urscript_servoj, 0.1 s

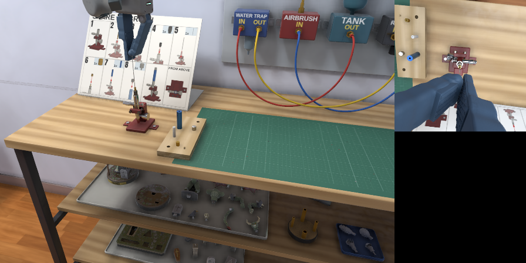R joints -4 50 91 1 39 -1, 636 41 215, 0 1 -100, -7 100 1, 0. Torso joints 336. Camera 72 -469 417, 76 42 -50, 49 -87 1
servoj([-0.0637, 0.8747, 1.5886, 0.0158, 0.6730, -0.0235])
rq_move(255)
set_torso([0.336])

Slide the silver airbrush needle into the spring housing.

servoj([-0.0641, 0.8832, 1.5887, 0.0157, 0.6631, -0.0233])
